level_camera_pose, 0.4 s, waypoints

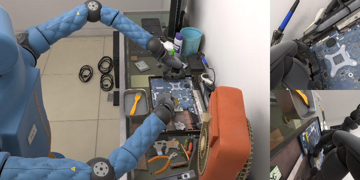R 153 807 706, 56 76 33, -28 -20 94, 12, tips 16 26 108, 25 64 110, 6 45 64, -13 42 57. L 184 810 910, 0 100 0, -98 0 -20, 21, tips 17 -20 109, 26 -70 110, 6 -45 64, -14 -43 56. Camera 823, 0 70 71, 100 0 0
R538702426556576533472480594012t500500500i500500500m500500500r500500500 L546703477500600500402500480021t500500500i500500500m500500500r500500500

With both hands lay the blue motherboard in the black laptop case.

R538702427555576533471480594014t500498500i500501500r500500501 L546702477500600500402500480007t502481493i498519490m500500501r500501501
